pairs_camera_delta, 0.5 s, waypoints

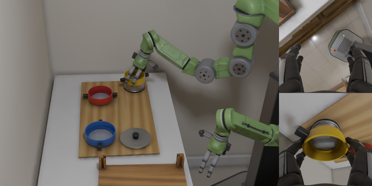R -25 -85 2187, -32 69 64, -39 52 -76, 107, tips 19 -63 147, 18 61 147, -18 59 147, -18 -61 147. L 309 287 1763, -9 75 66, 54 -52 66, 126, tips 18 74 147, 18 -74 147, -18 -74 147, -18 74 147. Base. Camera 1256, 2 -82 -57

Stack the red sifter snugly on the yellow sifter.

R: position x=-49 y=-21 z=-55 rotation rx=+0.7 ry=-4.9 rz=-0.7 grip=+19 thumb thumb_x=-1 thumb_y=-11 thumb_z=+0 index index_x=+0 index_y=+13 index_z=+0 middle middle_x=+0 middle_y=+14 middle_z=+0 ring ring_x=+0 ring_y=-13 ring_z=+0 | L: position x=+0 y=+0 z=+0 rotation rx=+0.0 ry=+0.0 rz=+0.1 | base forward=+0 left=+0 turn_left=+0.0
